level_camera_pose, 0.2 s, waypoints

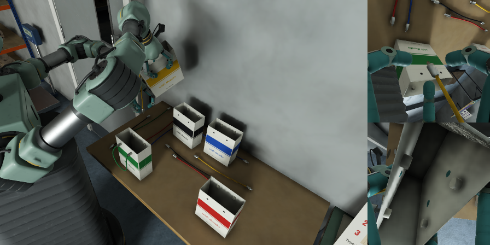R -70 461 803, 26 89 38, 50 22 -84, 64, tips 0 -50 146, 31 18 145, -26 22 145. L -152 710 842, 30 89 -34, 95 -23 23, 50, tips 0 33 133, 29 -16 133, -29 -16 133. Base. Camera 1801, 4 68 73, 100 -6 0
R482615451526589538550522416064t500500500i500500500m500500500 L462677461530589466595477523050t500500500i500500500m500500500 B500500500

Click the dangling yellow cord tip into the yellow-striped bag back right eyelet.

R482615451526589538550522416049t500512499i499493499m498493500 L462677461530589466595477523048t500499499i499500500
